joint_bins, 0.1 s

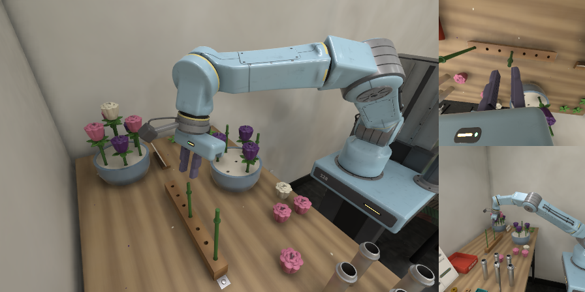R joints -14 53 -53 60 26 87 103, 736 -80 191, 24 8 -97, 32 -95 1, 21. Torso joints 503. Base. Camera 870 260 482, -45 -71 -54, -85 52 3

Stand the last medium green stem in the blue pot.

128 129 128 129 129 126 128 73 128 128 128 128
